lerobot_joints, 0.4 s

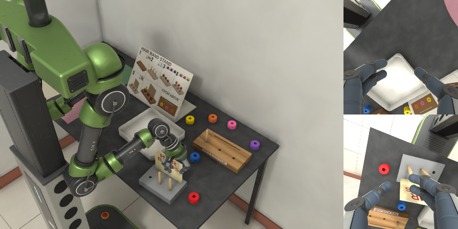R joints 13 -29 138 -30 -82 -132, 291 -328 996, 0 0 -100, -43 90 0, 30, tips 0 -24 145, 12 23 146, -12 24 146. L joints -17 -20 132 -34 -91 -125, 359 201 993, 0 0 -100, 71 71 0, 50, tips 0 34 145, 12 -33 146, -12 -33 146. Torso joints 746. Base. Camera -394 -983 2214, 52 51 -69, 70 -71 0
{"right_j1.pos": 13.4, "right_j2.pos": -29.4, "right_j3.pos": 138.4, "right_j4.pos": -30.4, "right_j5.pos": -82.2, "right_j6.pos": -132.4, "right_grip.pos": 24, "right_thumb_x.pos": 0.0, "right_thumb_y.pos": -24.3, "right_thumb_z.pos": 145.4, "right_index_x.pos": 11.5, "right_index_y.pos": 23.1, "right_index_z.pos": 146.2, "right_middle_x.pos": -11.5, "right_middle_y.pos": 23.6, "right_middle_z.pos": 146.2, "left_j1.pos": -16.7, "left_j2.pos": -19.8, "left_j3.pos": 132.0, "left_j4.pos": -34.4, "left_j5.pos": -90.6, "left_j6.pos": -125.2, "left_grip.pos": 40, "left_thumb_x.pos": 0.0, "left_thumb_y.pos": 34.0, "left_thumb_z.pos": 145.0, "left_index_x.pos": 11.5, "left_index_y.pos": -33.1, "left_index_z.pos": 146.4, "left_middle_x.pos": -11.5, "left_middle_y.pos": -33.1, "left_middle_z.pos": 146.4, "t1.pos": 746.3, "forward.pos": 0.0, "left.pos": 0.0, "turn_left.pos": 0.0}

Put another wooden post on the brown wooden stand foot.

{"right_j1.pos": 8.5, "right_j2.pos": -29.6, "right_j3.pos": 136.1, "right_j4.pos": -34.5, "right_j5.pos": -85.3, "right_j6.pos": -122.7, "right_grip.pos": 21, "right_thumb_x.pos": 0.0, "right_thumb_y.pos": -21.8, "right_thumb_z.pos": 144.9, "right_index_x.pos": 11.5, "right_index_y.pos": 21.1, "right_index_z.pos": 146.2, "right_middle_x.pos": -11.5, "right_middle_y.pos": 21.5, "right_middle_z.pos": 146.2, "left_j1.pos": -16.8, "left_j2.pos": -19.8, "left_j3.pos": 132.0, "left_j4.pos": -34.4, "left_j5.pos": -90.6, "left_j6.pos": -125.2, "left_grip.pos": 39, "left_thumb_x.pos": 0.0, "left_thumb_y.pos": 34.4, "left_thumb_z.pos": 144.8, "left_index_x.pos": 11.5, "left_index_y.pos": -32.8, "left_index_z.pos": 146.3, "left_middle_x.pos": -11.5, "left_middle_y.pos": -32.8, "left_middle_z.pos": 146.3, "t1.pos": 746.3, "forward.pos": 0.0, "left.pos": -0.1, "turn_left.pos": 0.0}
